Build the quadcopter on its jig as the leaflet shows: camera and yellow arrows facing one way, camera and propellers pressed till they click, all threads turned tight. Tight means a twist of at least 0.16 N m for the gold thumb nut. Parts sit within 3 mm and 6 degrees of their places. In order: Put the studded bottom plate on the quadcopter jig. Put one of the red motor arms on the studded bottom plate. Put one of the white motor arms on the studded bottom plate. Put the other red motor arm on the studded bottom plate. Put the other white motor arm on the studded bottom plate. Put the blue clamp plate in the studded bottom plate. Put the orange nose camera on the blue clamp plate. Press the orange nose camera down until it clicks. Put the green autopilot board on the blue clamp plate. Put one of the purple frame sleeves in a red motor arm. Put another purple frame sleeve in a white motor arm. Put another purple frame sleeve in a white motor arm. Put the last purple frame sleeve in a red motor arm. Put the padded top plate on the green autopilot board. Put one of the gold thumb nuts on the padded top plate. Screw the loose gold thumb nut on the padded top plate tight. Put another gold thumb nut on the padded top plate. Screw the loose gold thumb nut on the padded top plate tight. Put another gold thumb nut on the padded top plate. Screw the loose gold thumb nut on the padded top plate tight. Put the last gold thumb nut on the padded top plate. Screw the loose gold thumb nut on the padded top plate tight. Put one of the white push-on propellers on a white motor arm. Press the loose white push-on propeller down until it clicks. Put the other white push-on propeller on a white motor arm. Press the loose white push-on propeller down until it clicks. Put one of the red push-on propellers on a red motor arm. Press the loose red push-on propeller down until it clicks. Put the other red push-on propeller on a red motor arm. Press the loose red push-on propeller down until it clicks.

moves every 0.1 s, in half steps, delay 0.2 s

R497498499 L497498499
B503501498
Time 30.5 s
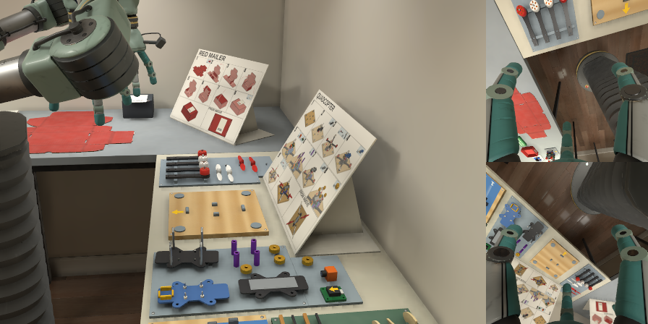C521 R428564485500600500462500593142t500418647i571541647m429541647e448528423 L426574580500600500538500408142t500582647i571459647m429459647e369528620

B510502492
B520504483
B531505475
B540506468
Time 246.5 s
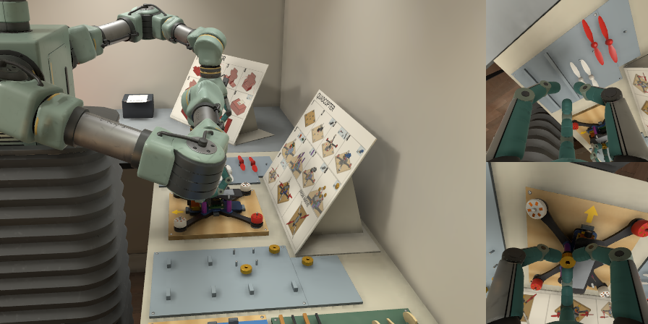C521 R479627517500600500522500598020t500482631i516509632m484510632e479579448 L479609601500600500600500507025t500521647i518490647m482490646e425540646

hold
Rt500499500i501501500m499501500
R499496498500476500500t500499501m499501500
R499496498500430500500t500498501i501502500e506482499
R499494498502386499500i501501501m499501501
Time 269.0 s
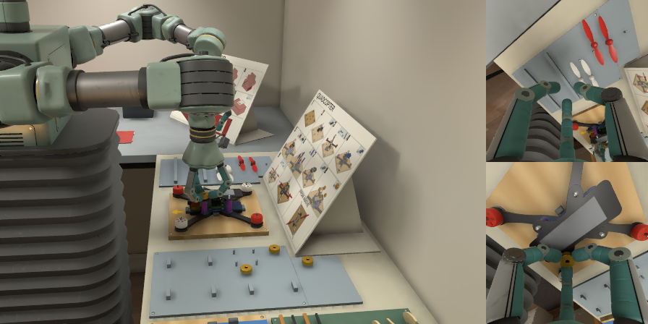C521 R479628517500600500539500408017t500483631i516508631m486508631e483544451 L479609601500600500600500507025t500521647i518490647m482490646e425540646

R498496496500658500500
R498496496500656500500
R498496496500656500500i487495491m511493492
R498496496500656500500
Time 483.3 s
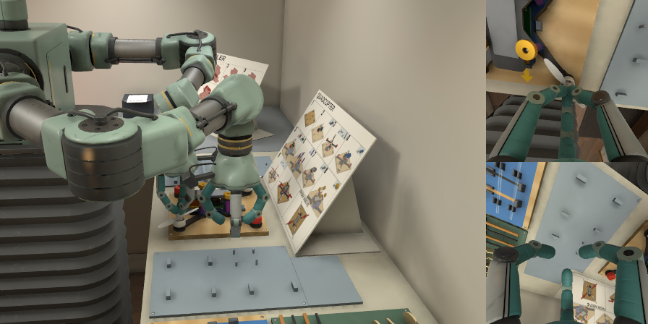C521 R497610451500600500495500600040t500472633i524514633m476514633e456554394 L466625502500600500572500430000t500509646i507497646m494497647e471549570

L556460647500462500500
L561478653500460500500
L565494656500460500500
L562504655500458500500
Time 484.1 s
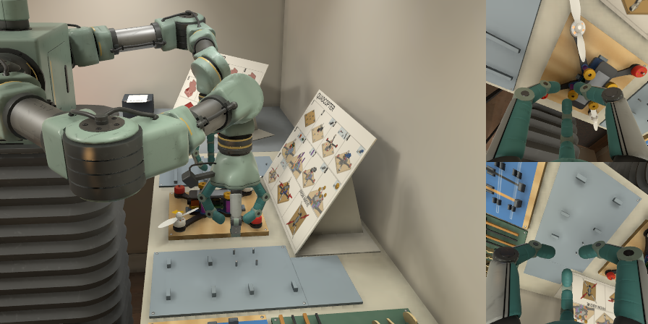C521 R497610451500600500495500600040t500472633i524514633m476514633e456554394 L483615544500600500593500462026t500521646i518490647m482490647e461541609

L560532656502460499500
L561534653502460499500
L561536653500460500500
L559540650500460500500
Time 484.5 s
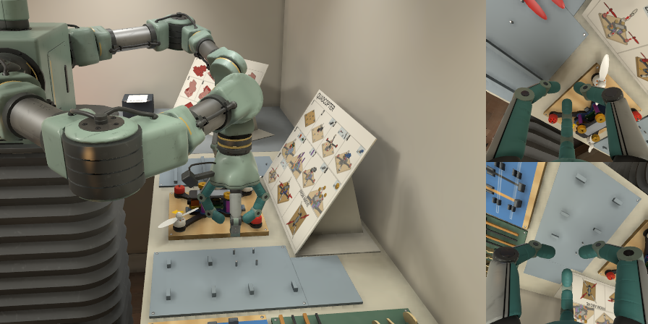C521 R497610452500600500495500600040t500472633i524514633m476514633e456554394 L493619568500600500599500483026t500521646i518490647m482490647e452544623

L555540643502462499500
L550540630502466499500
L538536602502474499500
L527530574502480499500
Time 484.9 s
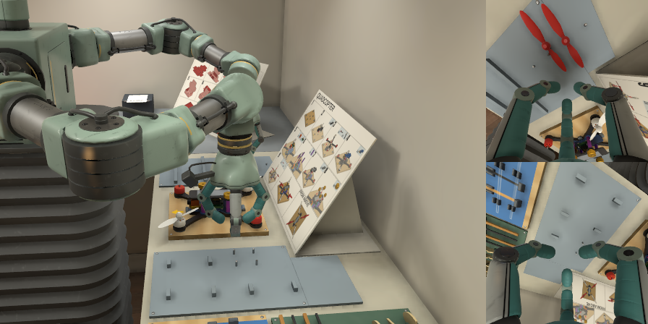C521 R497610452500600500495500600040t500472633i524514633m476514633e456554394 L503626591499600500600501505026t500521646i518490647m482490647e447548630

L514518542
hold
hold
hold
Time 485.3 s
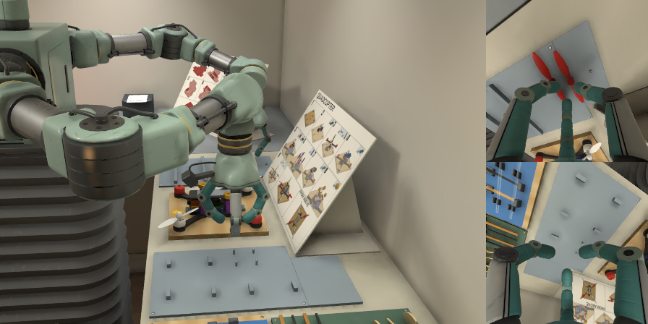C521 R497610452500600500495500600040t500472633i524514633m476514633e456554394 L508631605499600500598501518026t500521646i518490647m482490647e446552631

hold
hold
hold
L498498496
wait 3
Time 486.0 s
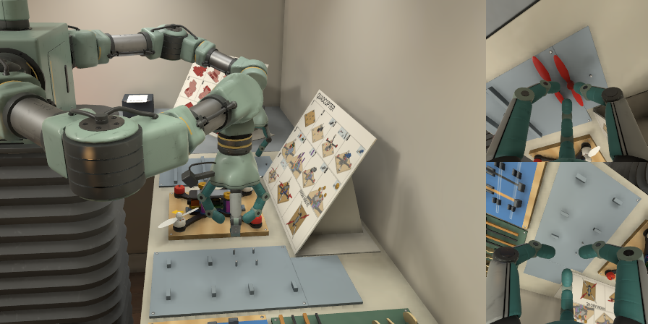C521 R497610452500600500495500600040t500472633i524514633m476514633e456554394 L509632606500600501598500518026t500521646i518490647m482490647e446552631

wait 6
L502510499499500498500
L504524498497502499500
L504534498
L502532499
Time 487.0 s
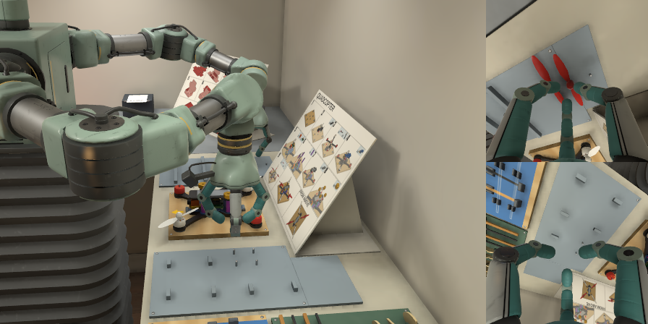C521 R497610452500600500495500600040t500472633i524514633m476514633e456554394 L509632606500600501598500518026t500521646i518490647m482490647e446553631

L499522498499500498500
hold
hold
Lt500497500i496502500m504502500
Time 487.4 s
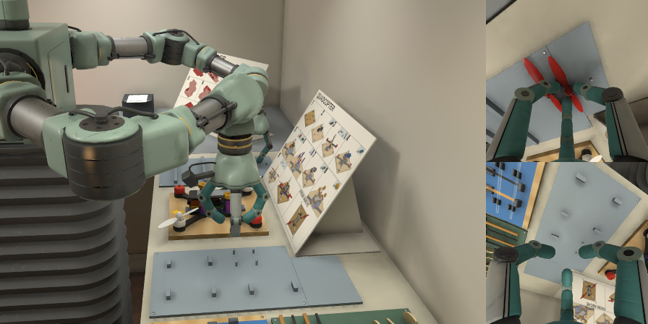C521 R497610452500600500495500600040t500472633i524514633m476514633e456554394 L510637605500600500598500517026t500521646i518490647m482490647e447556630

Lt500496500i495502500
L498498501t500496500m504503500
Lt500496500i495502500m504503500
Lt500496500i495503500m504503500
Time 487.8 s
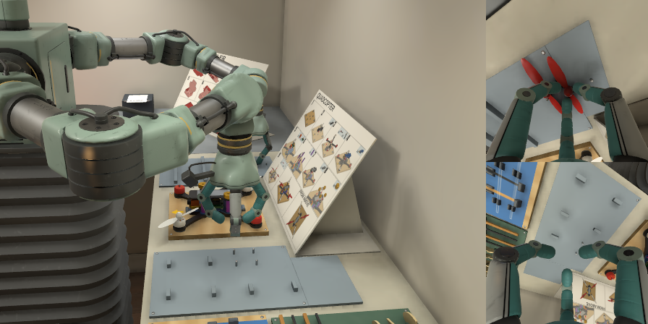C521 R497610452500600500495500600040t500472633i524514633m476514633e456554394 L510638605501600500598500518021t500519646i516491647m484491647e446556630

Lt500501500m505503500
Li495504500m505503500
Li495504499m506504499
Lt500499499i498502498m503502498
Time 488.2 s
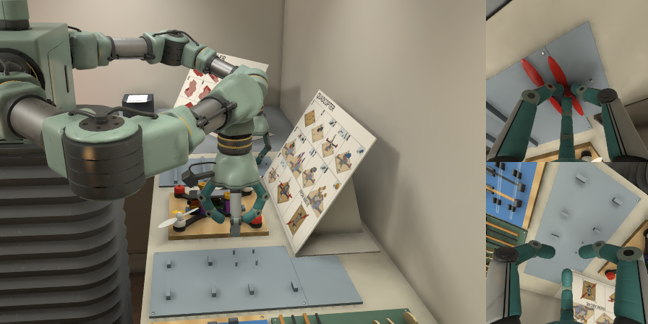C521 R497610452500600500495500600040t500472633i524514633m476514633e456554394 L510638605501600500598500518013t500516647i511493647m488493647e446556630

Lt500495499i494504496m507504496
Lt500491497i490506493m510506493
Lt500491496i488507493m512507492
hold
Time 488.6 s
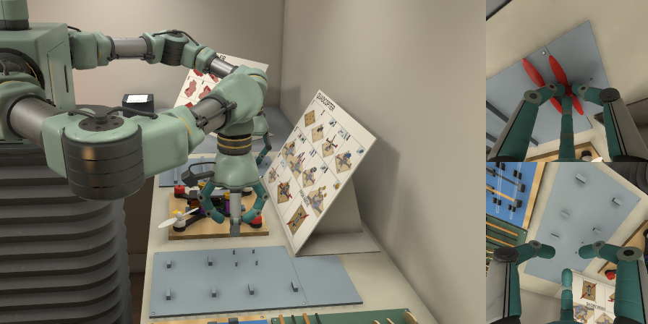C521 R497610452500600500495500600040t500472633i524514633m476514633e456554394 L510638605500600500598500518011t500517646i510494647m490494647e446556630

Lm511508493
hold
hold
L497480499
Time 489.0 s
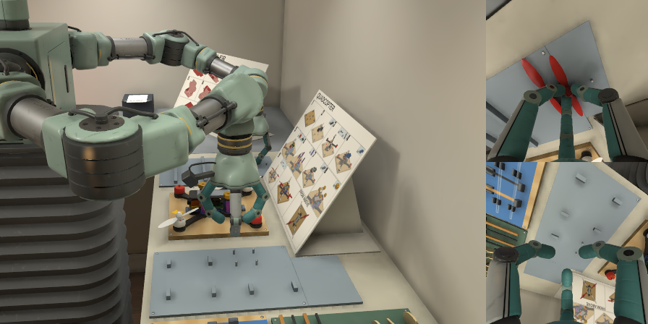C521 R497610452500600500495500600040t500472633i524514633m476514633e456554394 L510638605500600500598500518009t500516646i509494646m491494646e446556630

L495462496500498500500
L483450482500494500500
L465448460501486502500
L440454432501476502500
L423460410500468504500
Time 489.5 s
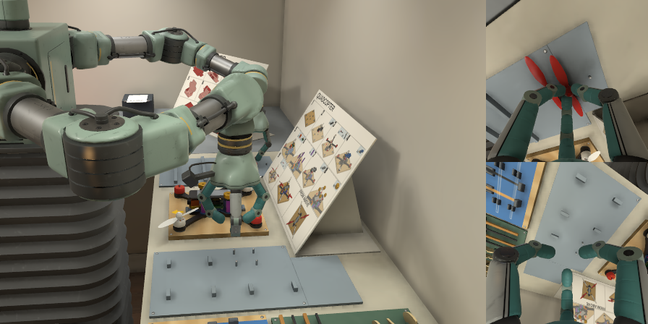C521 R497610452500600500495500600040t500472633i524514633m476514633e456554394 L510634605501600500598500518009t500516646i509494646m490494646e446554631

L409468392500462504500
L402472383500458504500
L400476379500456504500e514492483
L399480378500454504500e525502475
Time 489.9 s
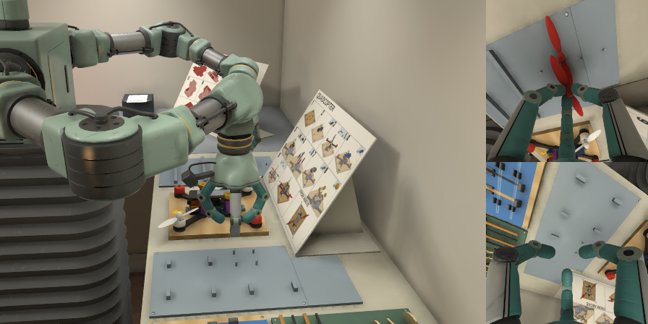C521 R497610452500600500495500600040t500472633i524514633m476514633e456554394 L500628593499600500595501532009t500516646i509494646m490494646e444551633

L397484378501454506500e532506467
L397488378503454505500
L397492378503456505500t500491496i490506494m511507494
L399494382502456504500
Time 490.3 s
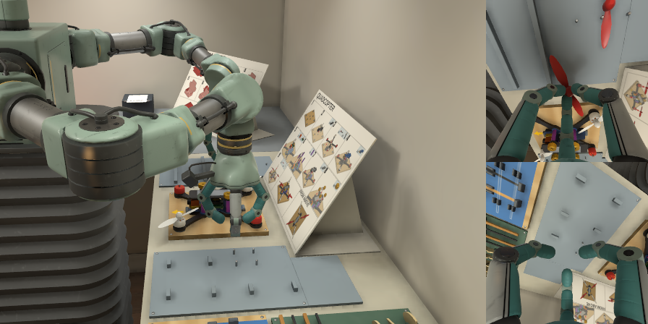C521 R497610452500600500495500600040t500472633i524514633m476514633e456554394 L484625574497600500584502554009t500516646i509494646m490494646e446550630

L406498390502460504500
L415502403502464504500
L436506425502472504500
L455512452499480503500
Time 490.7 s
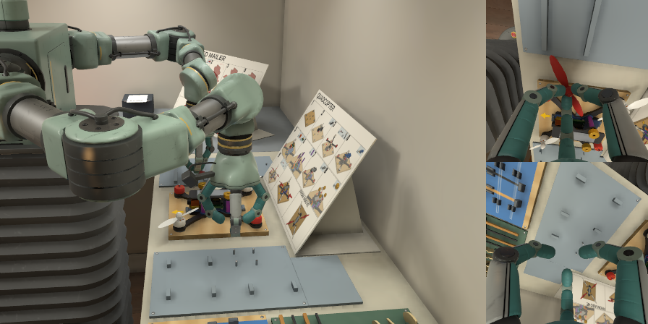C521 R497610452500600500495500600040t500472633i524514633m476514633e456554394 L469624555495600501569503572009t500516646i509494646m490494647e454554622

L477510474
hold
hold
hold
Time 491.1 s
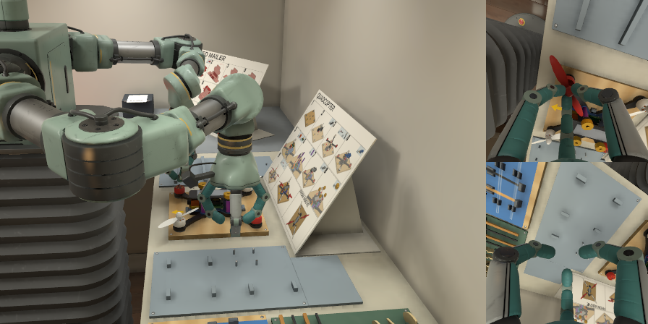C521 R497610451500600500495500600040t500472633i524514633m476514633e456554394 L460625545494600501560503580009t500516646i509494646m491494647e458558614

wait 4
L497500504
hold
hold
hold
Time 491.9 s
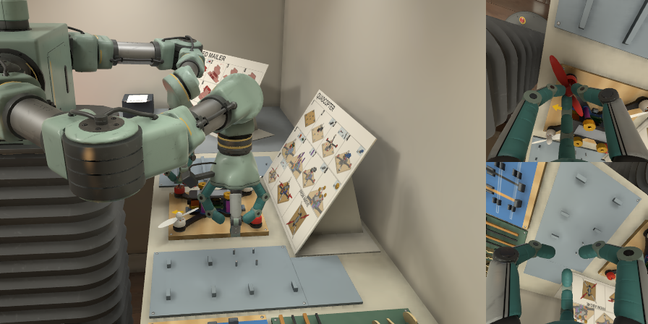C521 R497610452500600500495500600040t500472633i524514633m476514633e456554394 L460626545493600501559503581009t500516646i509494646m491494647e458559614

hold
hold
Lt500490495i491505495m510507494
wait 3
L498498501500498500500
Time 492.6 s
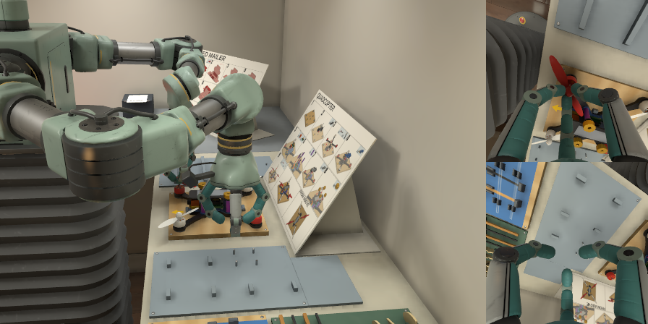C521 R497610452500600500495500600040t500472633i524514633m476514633e456554394 L460626545493600501559503581009t500516646i509494646m490494647e458559614

L498498501500494500500
L498500501500492500500
L498504501
L499506503
L499510503
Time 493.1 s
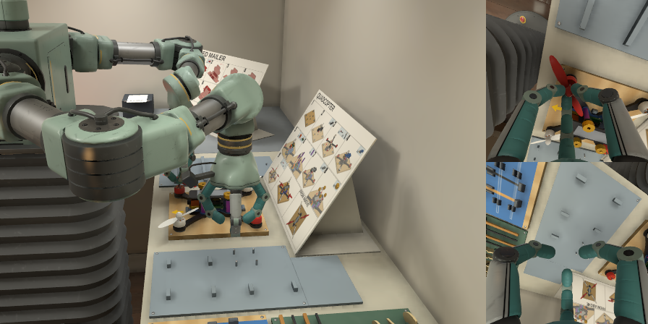C521 R497610452500600500495500600040t500472633i524514633m476514633e456554394 L460626545493600501557503582009t500516646i509494646m490494647e458559614

L499510503
L498512501
L498510501
Lt500493497m507505496
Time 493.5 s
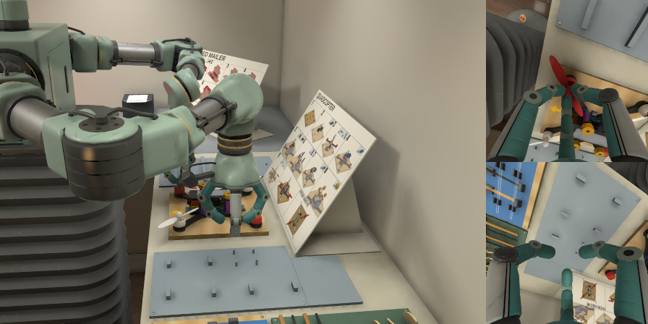C521 R497610452500600500495500600040t500472633i524514633m476514633e456554394 L460628545493600500556503583009t500516646i509494646m490494647e458560614

hold
hold
hold
Lt500495498i496503498m504504498
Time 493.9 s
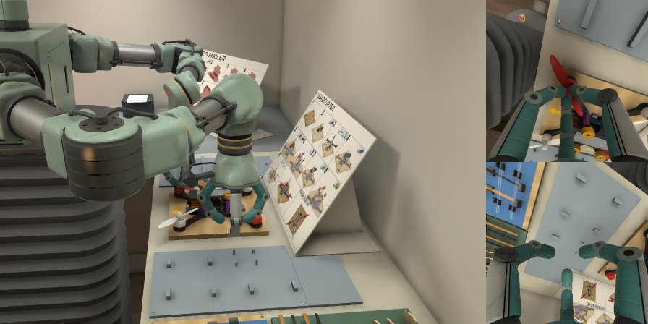C521 R497610452500600500495500600040t500472633i524514633m476514633e456554394 L460629545493600501556503583005t500514645i507494646m492495646e458561614

Lt500499500i499501500m501501500
Lt500501500i501500500m500500499
Lt500502499i501500499m499499499
Lt500502499i502499499m498499499
Lt500505499i508496499m492496499
Lt500507501i510496500m490496500
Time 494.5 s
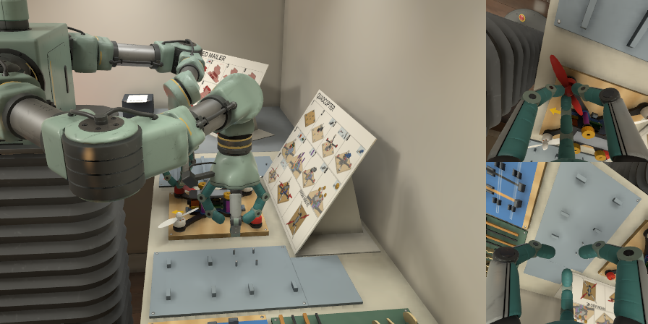C521 R497610452500600500495500600040t500472633i524514633m476514633e456554394 L460629545493600501556503583012t500517646i509492646m490492647e458561614

Lt500505501i508497501m493497500
Lt500500501i504499501
hold
L496492502
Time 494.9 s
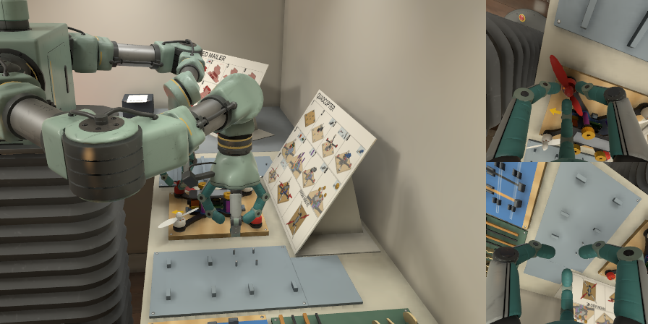C521 R497610452500600500495500600040t500472633i524514633m476514633e456554394 L460629545493600501556503583028t500523646i518489646m481489646e458561614

L496478502
L497468504501500497500
L498468505500500488500
L499474507500500487500
L498484505500500487500
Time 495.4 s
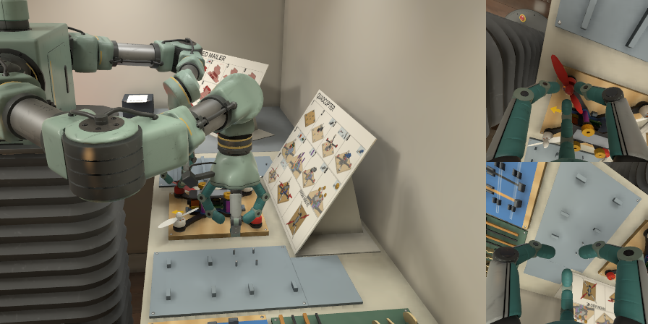C521 R497610452500600500495500600040t500472633i524514633m476514633e456554394 L460627545493600500556503583027t500521646i518489647m481489646e458560614

hold
hold
Lt500496500i496503500m503502500
hold
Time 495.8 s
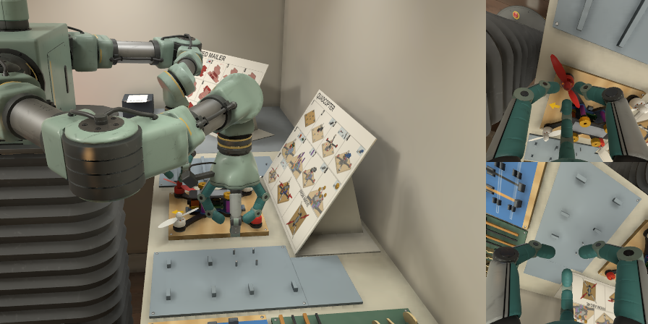C521 R497610452500600500495500600040t500472633i524514633m476514633e456554394 L461624546500600500556500583027t500521646i518489647m481489646e458558615

L498498501t500495500i496503500m503502500
Lt500496500i496503500m503502500
Lt500496500i496502500m503502500
Lt500496500i495502500m503502500
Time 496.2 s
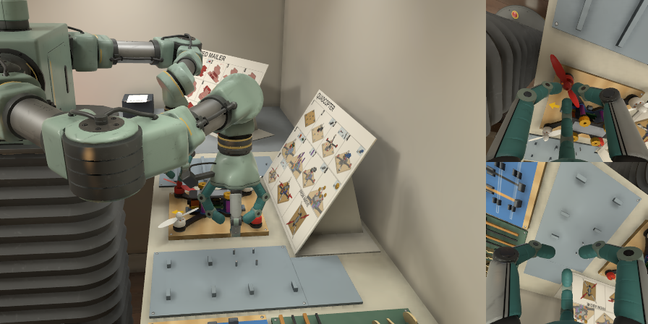C521 R497610452500600500495500600040t500472633i524514633m476514633e456554394 L461624546500600501556499583020t500518646i515491647m484490646e458558615

Lt500496500i495502500m504502500
Lt500496500i495503500m504502500
Lt500496500i495503500m504502500
Lt500496500i495503500m504503500
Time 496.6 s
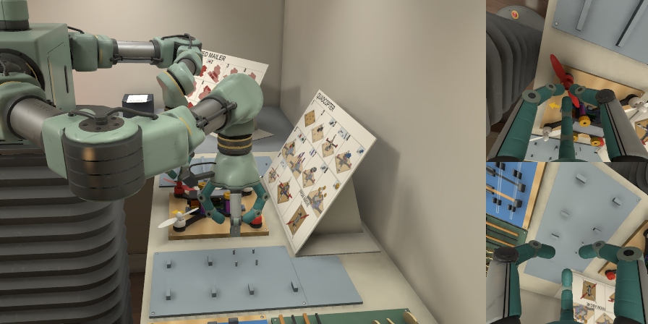C521 R497610452500600500495500600040t500472633i524514633m476514633e456554394 L461624546500600501556499583010t500513646i510494647m487492646e458558615

Lt500495500m504503500
Lt500495500m504503500
L498500501m505503500
L498504501t500497498i495504497m503502498
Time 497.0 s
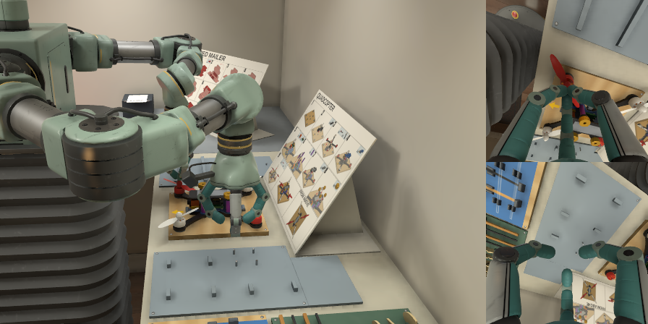C521 R497610452500600500495500600040t500472633i524514633m476514633e456554394 L461624546500600501556499583001t500508647i506496648m491495647e458558615

L498512501t500495497i493505495m506503496
L496520502t500494497i493505496m506503496
L496526502
L496530502
